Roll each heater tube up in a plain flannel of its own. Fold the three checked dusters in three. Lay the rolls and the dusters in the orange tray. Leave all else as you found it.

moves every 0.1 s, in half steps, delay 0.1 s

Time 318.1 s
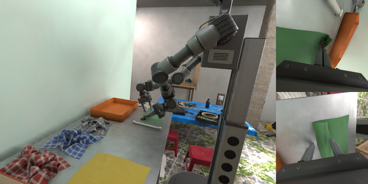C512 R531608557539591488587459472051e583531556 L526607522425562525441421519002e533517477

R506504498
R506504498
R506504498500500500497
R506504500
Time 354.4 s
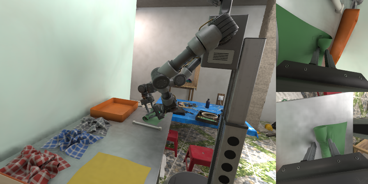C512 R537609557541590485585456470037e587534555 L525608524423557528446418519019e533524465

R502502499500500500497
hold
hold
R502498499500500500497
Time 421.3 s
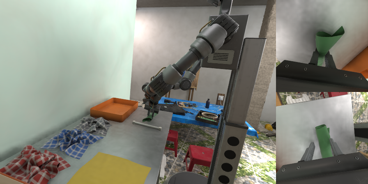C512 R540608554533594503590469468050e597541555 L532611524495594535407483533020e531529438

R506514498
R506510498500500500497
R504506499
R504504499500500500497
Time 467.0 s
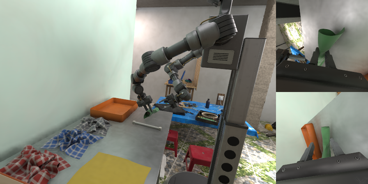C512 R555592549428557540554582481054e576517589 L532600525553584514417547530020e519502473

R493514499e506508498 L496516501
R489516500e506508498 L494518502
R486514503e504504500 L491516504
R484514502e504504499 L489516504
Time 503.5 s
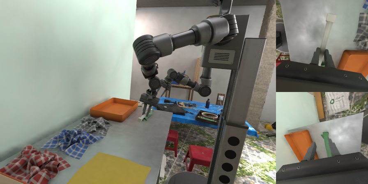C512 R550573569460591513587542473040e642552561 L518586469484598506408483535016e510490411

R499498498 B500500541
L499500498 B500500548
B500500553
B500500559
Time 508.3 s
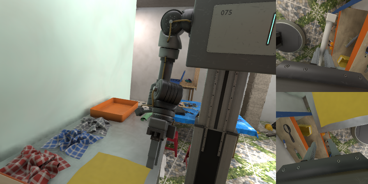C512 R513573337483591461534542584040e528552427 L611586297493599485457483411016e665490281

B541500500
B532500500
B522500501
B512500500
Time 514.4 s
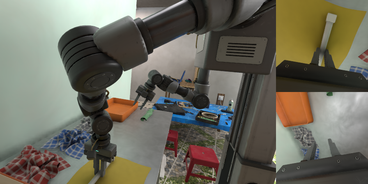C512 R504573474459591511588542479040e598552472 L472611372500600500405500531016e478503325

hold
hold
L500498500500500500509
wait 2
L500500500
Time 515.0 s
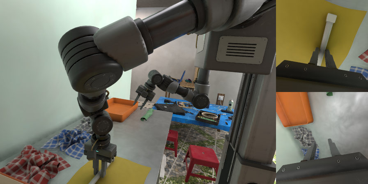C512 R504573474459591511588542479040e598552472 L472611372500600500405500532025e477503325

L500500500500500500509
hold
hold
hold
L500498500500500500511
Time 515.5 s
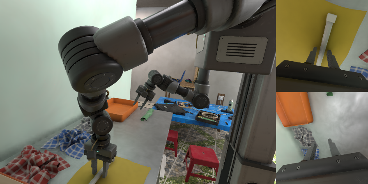C512 R504573474459591511588542479040e598552472 L472611372500600500405500532034e477503325

L501496502
L501486504500500500513e492486502
L502470506
L503462510500500500513
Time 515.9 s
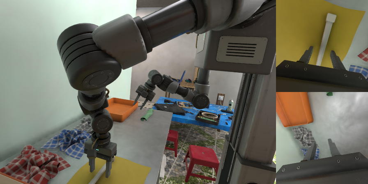C512 R504573474459591511588542479040e598552472 L472609373500600500405500532058e477501325

L504466513
L508478523504500499509
L516490541509500495500
L522500562517500493509
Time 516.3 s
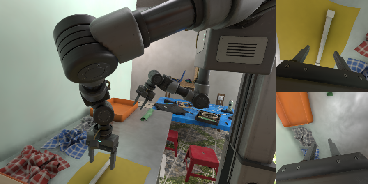C512 R504573474459591511588542479040e598552472 L474603378501600503405500531080e475498325

L527502580524500491500
L528504584527500492511
L526504576525500493500
L520508557517500495500e506516515
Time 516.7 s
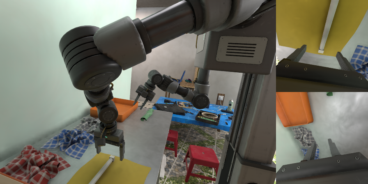C512 R504573474459591511588542479040e598552472 L479604395507598521405500532100e477503328

L512510536
L508516521504500499500
L504522515
L503522512500500500500
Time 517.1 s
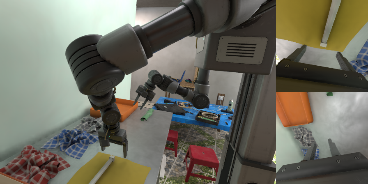C512 R504573474459591511588542479040e597552472 L481607401508597525405500531100e478506332

L502518508
L501512504
hold
L502500499
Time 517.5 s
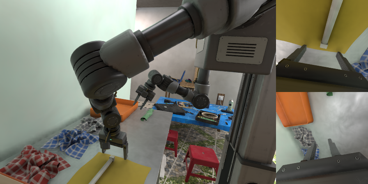C512 R504573474459591511588542479040e597552472 L482610402508597524405500531100e479508334

hold
hold
L499502498
L497506497
L496510495
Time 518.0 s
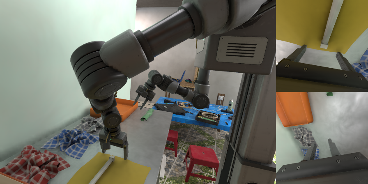C512 R504573474459591511588542479040e597552472 L482610402508597524405500531100e479508333

L498512492
L500510492
L498506494
hold
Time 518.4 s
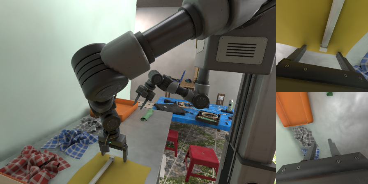C512 R504573474459591511588542479040e597552472 L481612400508597525405500531100e480509333

L500504500
L501504502
L502504506
L504504513
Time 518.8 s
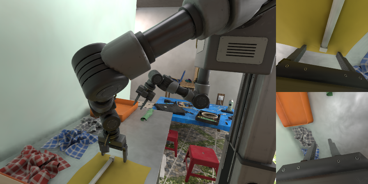C512 R504573474459591511588542479040e597552472 L481612400508597524405500531100e480509333

L505504519
L507504525
L508504527
L507504531500498500500
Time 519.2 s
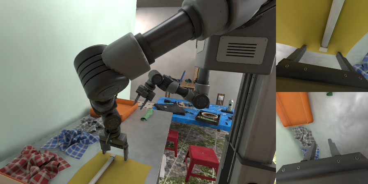C512 R504573474459591511588542479040e597552472 L482612404508597524405500531100e480510336

L508504535
L511504538
L512504542
L512504542
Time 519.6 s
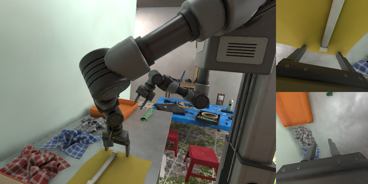C512 R504573474459591511588542479040e597552472 L484612412508597524405500531100e481511344

L512504544500498500500e506504542
L513504546e506502544
L513504546
L513504546
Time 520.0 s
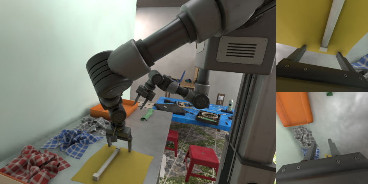C512 R504573474459591511588542479040e597552472 L486612420508597525405500530100e482512351

L514504548500498500500
L513504546
L512504544
L512504542
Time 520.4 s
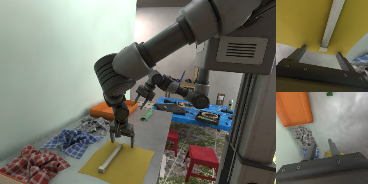C512 R504573474459591511588542479040e597552472 L488612431508597524404500529100e485513362

L511504540
L511504538500498500500
L510504537
L509504533
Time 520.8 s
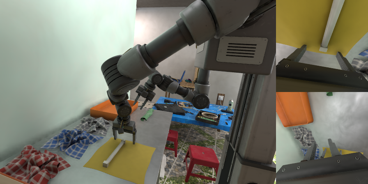C512 R504573474459591511588542479040e597552472 L490612438507597524404500529100e488513368

L508502529
L507502523
L505504519
L504504513
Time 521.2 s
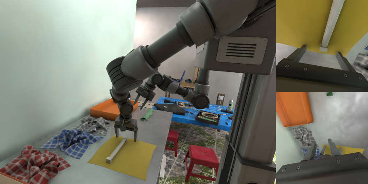C512 R504573474459591511588542479040e597552472 L492612444507597524404500528100e491513375

L503504510
hold
hold
hold
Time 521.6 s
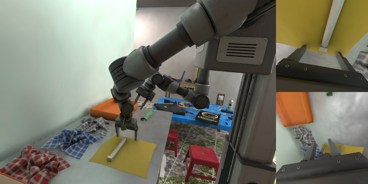C512 R504573474459591511588542479040e597552472 L492612446507597524404500528100e491513376

L500494500
R500502500499502498500 L499482498
R499502498497504497500 L496468495
R499502498496506495500 L495460491e476476480
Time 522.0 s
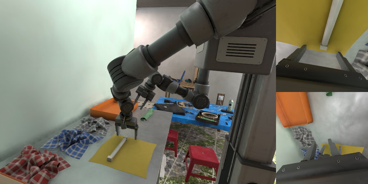C512 R504573474460591511588542478040e597552472 L492610446507597524404500528100e490513375

R499504496496506495500 L495460489e476476480
R498504494498504494500 L494464485500500500497e478480479
R493508491498502492500 L488474479498498501496e479484477
R486512487498500492500 L481482468
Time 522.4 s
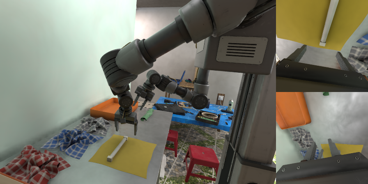C512 R504574473464593511589537474040e595552470 L491601443507597525404500528096e485508371

R477520477497500490500 L468488453494500502497
R468526467497500488506 L458488441492502502500
R462532461496500487500 L454490434490502501497
R459534458496500487500 L451492431488500501500
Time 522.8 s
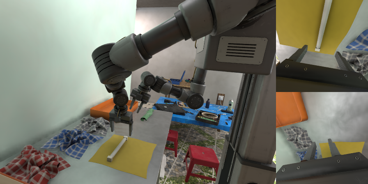C512 R497580466473596508592528473046e585552468 L482598431506598519404500528090e479504362

R459536458496500487500 L456496431488500503497
R459536459496500485500 L461500436488500503500
R459538458493500483500 L461504436488500503497
R456542454493500481500 L461508434487500504500e490484480
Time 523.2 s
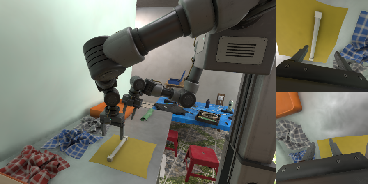C512 R489587459483598506594518473046e575551466 L474598418504599512404500528084e477502357

R455546452495500481500 L464512438487500504497
R458548454495500483500 L467516443487500504500
R466546462496500485500 L474518451488500503497
R475542470495500491500 L479518462492500502500
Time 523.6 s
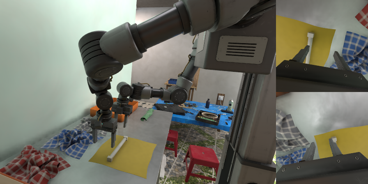C512 R479598448498600501596502472046e557544461 L466601404501600502404500528078e475500352

R484538480496500495500 L489520474496500501497
R494534487 L494522487
R496530493 L496524495499500502497
R498530494 L498526494
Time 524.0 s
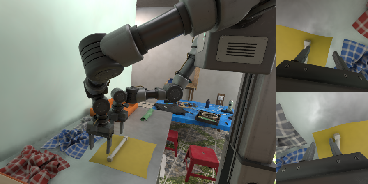C512 R477606444501600500596499472046e552542460 L464606400500600500404500528072e476502352

R499522496 L499522496500500500497
R499514496 L499516498
R498508499 L499514498500500500497
R498504501 L501514498501500502500
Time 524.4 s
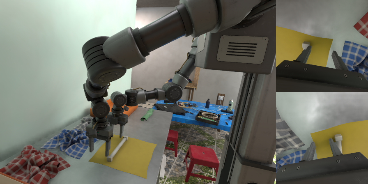C512 R477609444500600500596500472046e551541460 L464608400501600500404501528066e477503353

L499512498501500504497
hold
L501512498501500502497
hold
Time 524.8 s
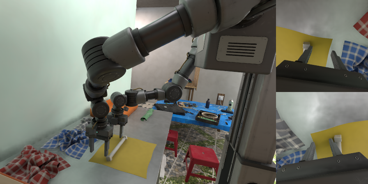C512 R477609444500600500596500472046e551542460 L464609399501600499404501528060e478504353

L501502502501500502497
hold
L501498502501500502497
L500500500
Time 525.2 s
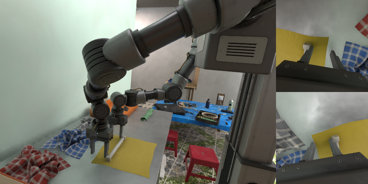C512 R477609444500600500596500472046e551542460 L464609400500600500404500528054e478504353

L500500500500500500497
hold
L500496500500500500495
L500492500
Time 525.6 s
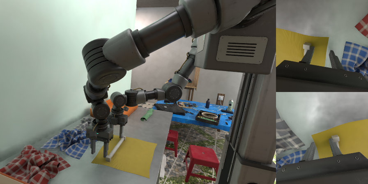C512 R477609444500600500596500472046e551542460 L464609400500600500404500528046e478504353

L500488500
L500486500
L498488501
hold
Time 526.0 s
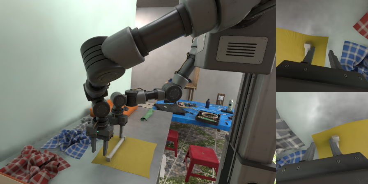C512 R477609444500600500596500472046e551542460 L464607400500600500404500528046e477502352

L500498500
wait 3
R498500494 L501500504
R497500488500498500494 L505500509500498500493
R495500483500496500500 L510502514500496500500
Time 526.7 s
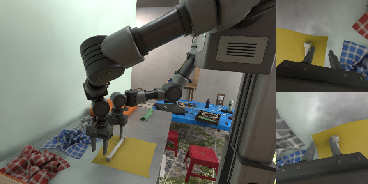C512 R477609444500600500596500472046e551541460 L464606400500600500404500528046e477502352

R495500481 L513502515
R496500480500498500500 L511502516500498500500
R497500482500498500500e488496501 L510502512500498500500
R499502490e489496505 L506506507500498500500
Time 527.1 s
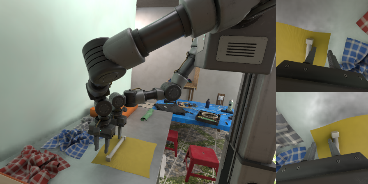C512 R476609439500600500597500474040e548540459 L466607403500600500403500526039e478504355

R499502496e493498504 L505508505
R501504496e498498501 L503510503
R501504498 L502512501
R501504498 L502512499
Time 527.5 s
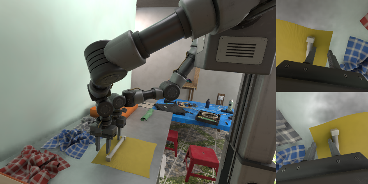C512 R475610438500600500597500475040e547540459 L467609404500600500403500525039e479505356

R502506499 L502512501
R500506500 L501512502
R500506500 L500510500
R500508500 L500508500
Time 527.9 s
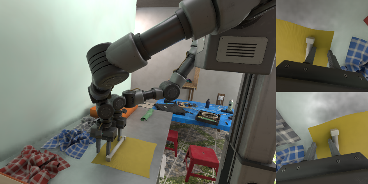C512 R476611438500600500597500475040e547540460 L467611404500600500403500525039e480506356

R500508500 L500508500
R500506500 L500508500
R500506500
L502504499
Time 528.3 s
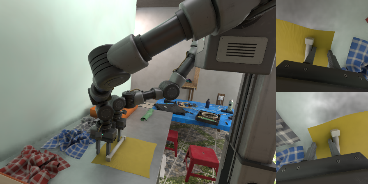C512 R476612438500600500597500475040e547539460 L467613404500600500403500525039e480507357

hold
hold
R502506501500500500495 L500504500500500500496
hold
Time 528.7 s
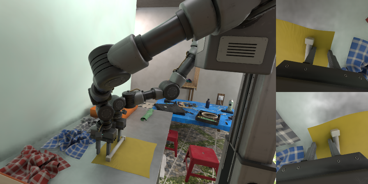C512 R475612438500600500597500474040e547539460 L467613404500600500403500525038e480507357

hold
R500506500
R500506500500498500496 L499504498500500500496
hold
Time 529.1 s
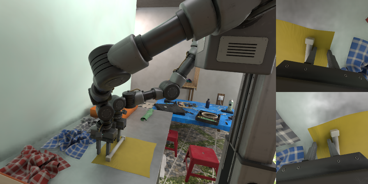C512 R475612438500600500597500475032e547539460 L467613404500600500403500525031e480507357

hold
R501506502499500498496 L500504500500500500496
hold
hold
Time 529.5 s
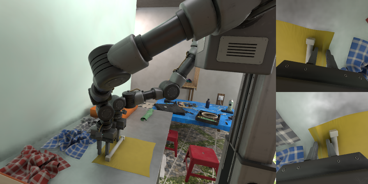C512 R475612438500600500597500475027e547539460 L467613404500600500403500525027e480507357

R502506501500500500496 L500504500500500500496
hold
hold
R502506499500502500496 L500504500500500500497
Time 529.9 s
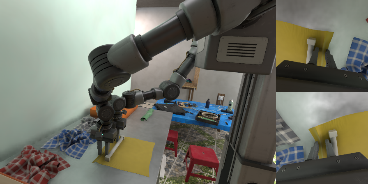C512 R475612438499600500597500475024e547539460 L467613404500600500403500525023e480507357

hold
R501506502499500498500
hold
hold
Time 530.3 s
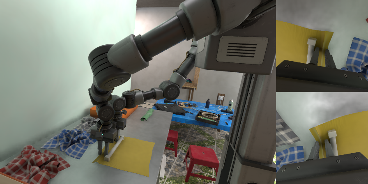C512 R475612438500600500597500475019e547539460 L467613404500600500403500525020e480507357

hold
R502506499500500500495 L500504500499500498494
hold
L500504500500500500500
R501506502
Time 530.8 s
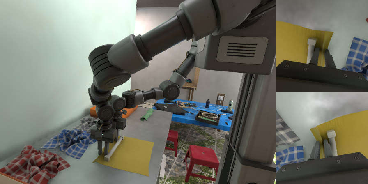C512 R476612438499600500597500475015e547540460 L467613404500600500403500525014e480507357

hold
hold
R501506502500500500495 L500504500500500500496
hold
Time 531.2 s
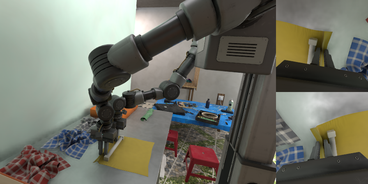C512 R475612438499600500597501475014e547539460 L467613404500600500403500525011e480507357

hold
hold
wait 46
R502504499501500498497 L499504498499500498497
L499504498499500498497
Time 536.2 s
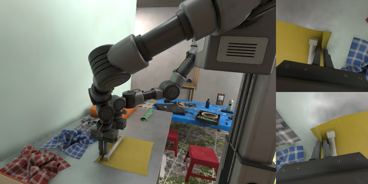C512 R475612438499600500597501475009e547539460 L467613404500600500403500525011e480507357

R500504500500500500500 L500502500500500500500
hold
R502504501500500500505
hold
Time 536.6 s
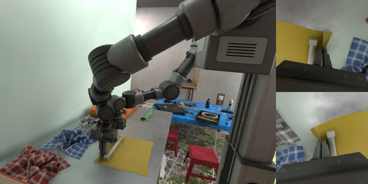C512 R475612438500600500597500475003e547540460 L467613404500600500403500525005e480507357

R501504502499500498497 L500502500500500500497
R500504500499500498497
R500502500500500500500
hold
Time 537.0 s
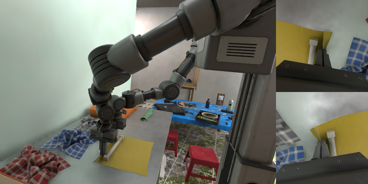C512 R475612438500600500597500475002e547539460 L467613404500600500403500525002e480507357

hold
R502500501 L500500500
L500498500
R500498500
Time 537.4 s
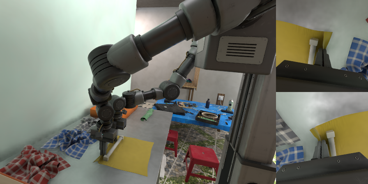C512 R476612438500600500597500475002e547540460 L468612404500600500403500525002e480507357

hold
hold
hold
R500496500501500502500 L500496500501500502500
R502492499502500506500 L502492499502500506500e493490490
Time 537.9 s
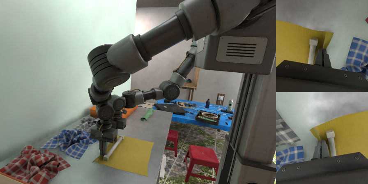C512 R476612438499600500597501475002e547540460 L467612404499600500403499525002e480507356

R504490501503500510500 L502488499503500510500
R504488499504500513500 L504486499503500512500
R504484501504500515500 L504484499504500513500
R506484498504500515500 L504484499504500515500
